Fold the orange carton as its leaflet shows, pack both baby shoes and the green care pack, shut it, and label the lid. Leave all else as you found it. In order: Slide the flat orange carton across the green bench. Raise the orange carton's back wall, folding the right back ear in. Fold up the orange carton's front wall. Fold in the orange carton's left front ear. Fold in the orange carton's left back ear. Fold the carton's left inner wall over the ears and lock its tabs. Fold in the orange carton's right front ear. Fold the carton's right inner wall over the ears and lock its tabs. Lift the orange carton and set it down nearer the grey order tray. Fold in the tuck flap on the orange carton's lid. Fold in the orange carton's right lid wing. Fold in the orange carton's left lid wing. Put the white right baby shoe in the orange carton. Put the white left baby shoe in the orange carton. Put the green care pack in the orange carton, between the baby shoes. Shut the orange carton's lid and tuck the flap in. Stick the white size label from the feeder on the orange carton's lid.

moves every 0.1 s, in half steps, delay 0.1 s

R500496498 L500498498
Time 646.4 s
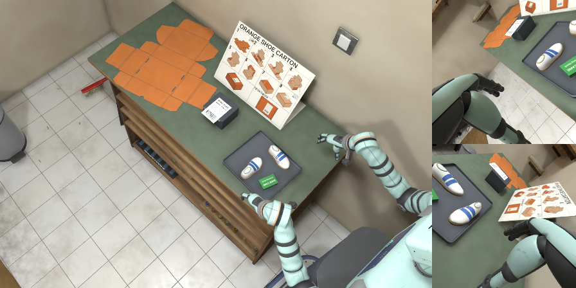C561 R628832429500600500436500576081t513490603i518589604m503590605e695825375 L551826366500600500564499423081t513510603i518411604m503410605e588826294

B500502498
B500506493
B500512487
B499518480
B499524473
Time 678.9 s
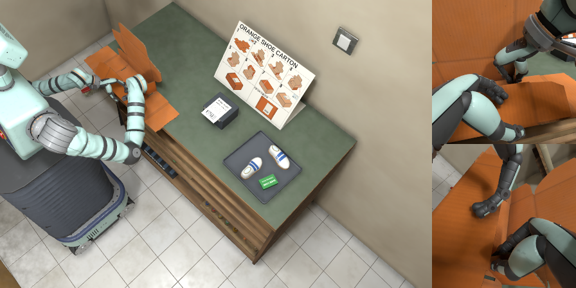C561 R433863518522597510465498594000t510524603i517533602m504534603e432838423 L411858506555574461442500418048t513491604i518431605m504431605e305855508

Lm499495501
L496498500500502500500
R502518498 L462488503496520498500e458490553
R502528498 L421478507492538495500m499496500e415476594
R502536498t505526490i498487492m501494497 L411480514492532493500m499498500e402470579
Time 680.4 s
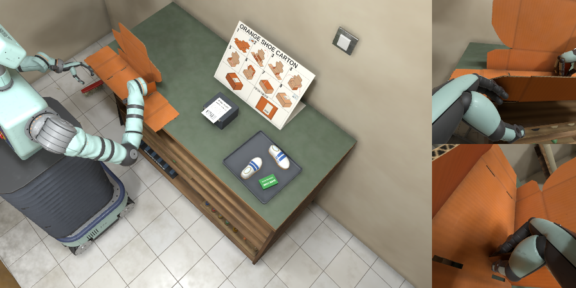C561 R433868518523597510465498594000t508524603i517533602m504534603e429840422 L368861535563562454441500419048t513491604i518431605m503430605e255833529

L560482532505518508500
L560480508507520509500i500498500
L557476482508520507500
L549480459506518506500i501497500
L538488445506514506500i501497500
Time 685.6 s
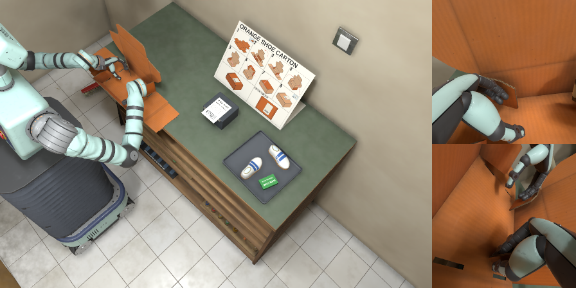C561 R432868517522597510465498594000t508524603i517533602m504535603e429840421 L410859538550584482465500406048t513491604i518432605m504430606e310843536

L520500503500490500500
L512498503500494500500i501497500e514496499
R500518498
R500518498 Li501496500
Li501495500
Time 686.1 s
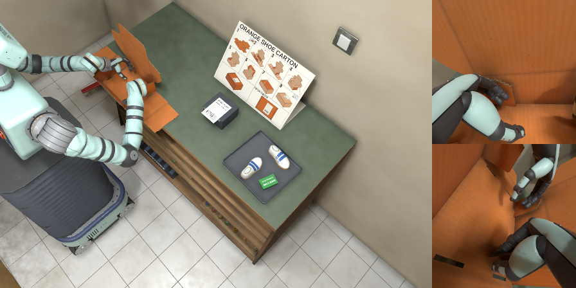C561 R432868517522597510465498594000t508524603i517533602m504535603e429840421 L414860539551585485472500404047t513491604i518433605m504430606e314843534

L500492498t500502500i501493500m500498499
R500516498 L491452491t500508500i501486500m500492500
R500514498 L481412483t500513500i501480499m500487500
R500508498 L477418486500504500500t500516499i500476495m500483500e508500499
R500500498 L472444498498508496500t500513499i500484495e487496515
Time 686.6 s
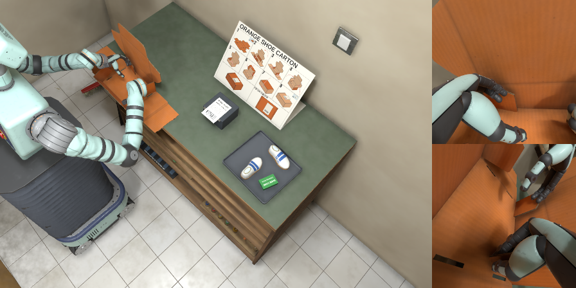C561 R432868517522597510465498594000t508524603i517533602m504535603e429840421 L411848537552584485472500404070t512500605i519416605m504421606e315843533

R500498498 L452470521491520487500i499497499
R500496498 L429488541485532481500i499504502m500497500
L412494554482540475500i499506503
L406494560480546471500
R498504500 L404494559480548469500
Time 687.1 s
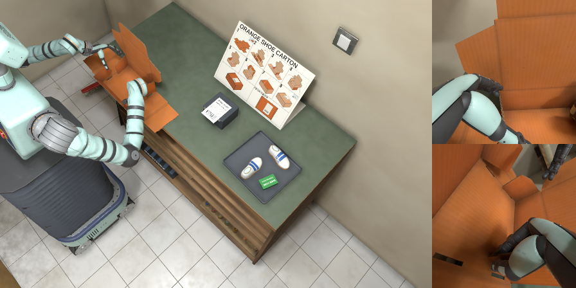C561 R433867517522597510465498594000t509524603i517533602m504535604e429840421 L395842545557573462448496415081t512510603i518410604m504410605e283835545

R498510500 L406496560480544469500e374416523
R500514498 L420500551482526469500
R500516498 L433512535482506471500
R500516498 L429534515478490468500
L418552502474474464500
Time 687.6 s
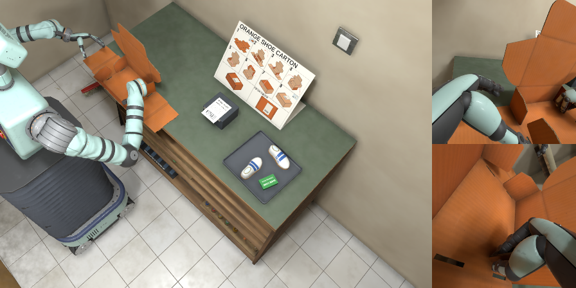C561 R432868517522597510465498594000t508524603i517533602m504535603e429840421 L373843556562547437428501430081t512510603i517411604m504410605e258827539

L412562496473466462500
L412564494473464462500
L412566494473464460500
L416564494475466462500
L436558494480474471500
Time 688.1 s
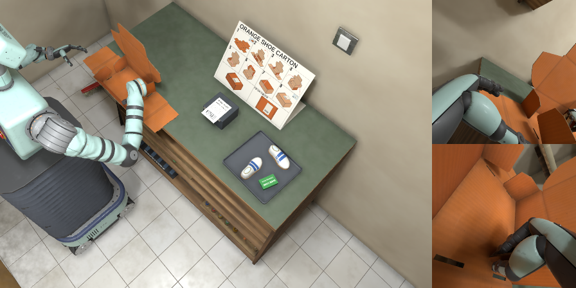C561 R432868517522597510465498594000t508524603i517533602m504535603e429840421 L350858556589505454454503411081t512510603i517411604m504410605e257846496

L462554493487484483500
L488562495493492491500
L506566494e547522491
L529546492e544520495
L543520491
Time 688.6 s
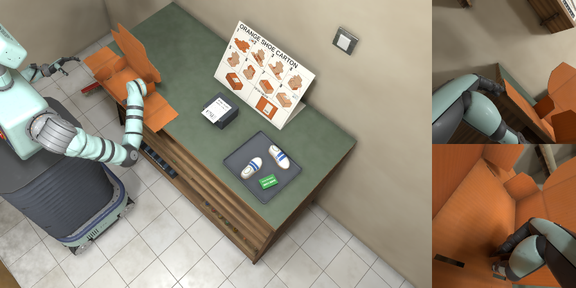C561 R432868517522597510465498594000t508524603i517533602m504535603e429840421 L344874555593491464464500407081t512510603i517411604m504410605e268852489

L547504491
L541498493
L524496496
hold
hold
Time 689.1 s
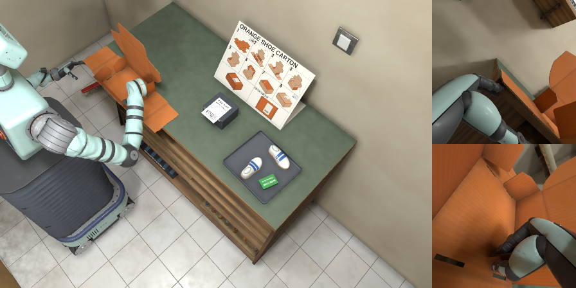C561 R432868517522597510465498594000t508524603i517533602m504535603e429840421 L354876553593491464464500407081t512510603i517411604m504410605e273853489

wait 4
L498498500
hold
hold
hold
L500480500508504505500
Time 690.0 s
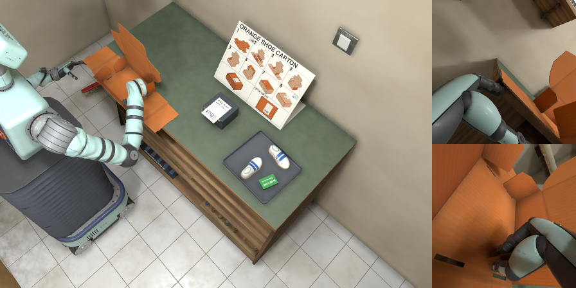C561 R432868517522597510465498594000t508524603i517533602m504535603e429840421 L353876553593491464464500407081t512510603i517411604m504410605e272853489

L498462500516510507500
L498450504524520508500
L500442506532528508500
L506438506540534507500
R502514498 L512436505544538505500
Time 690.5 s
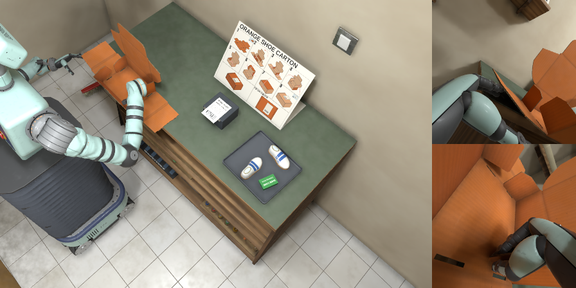C561 R432868517522597510465498594000t508524603i517533602m504535603e429840421 L353863553584510446445520419081t512510603i517411604m504410605e265850500

R502508500496500506500 L520436499546540503500i501499500
R504500500493500510500 L528438494546538501500
R504496502493498510500 L533444486542528501500
R504490502493498508500 L536450478536518501500i501499500
L538456471532514500500
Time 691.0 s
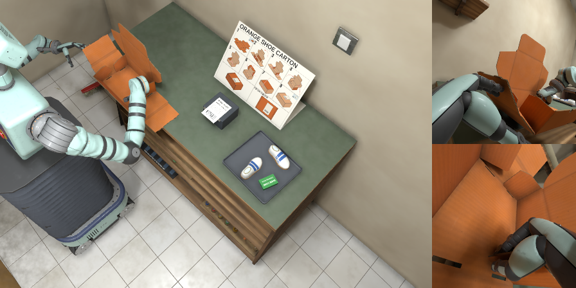C561 R433867518516599505464502593000t509524603i517533602m504535603e431838424 L360849551565537433425544451081t512510603i517411604m504410605e265846516

R500496498498500502500 L540462469528510498500
R500498498 L545468465526508500500i501499500
R500500498502500500500 L547474461524510502500
R498510496506500496500 L549480459524510502500
R496518494509500491500 L549486457524508502500
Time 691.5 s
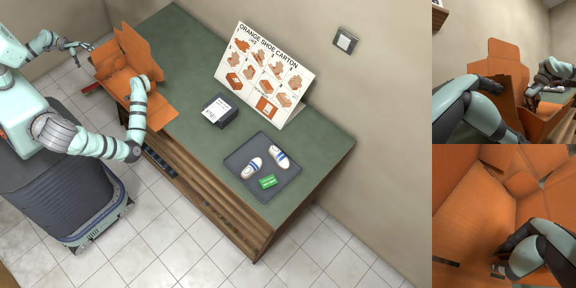C561 R433867518516599505465501593000t509524603i517533602m504535604e432838424 L371842542559552438421553469081t512510603i518411604m504410605e269846521

R496516494509500491500 L541494459526504508500
R496516494506500494500 L531500462527502512500
L527504464527502512500e515500509
L528508466527500514500e520504505
L519502479517500509500i500499500e512502505
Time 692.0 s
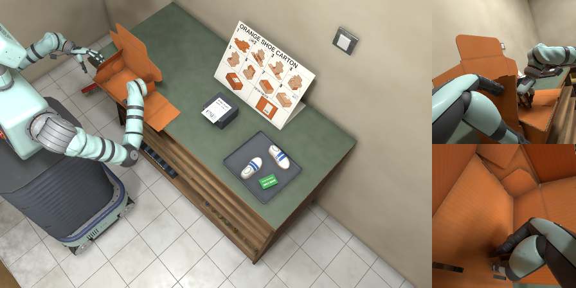C561 R432868517522597510465498594000t508524603i517533602m504535603e429840421 L381843532551572454415551486081t512510603i519411604m503410605e275847524

Li499500500
Lm501500500
L500500498
L500500496498498498500
L503506482493484487500
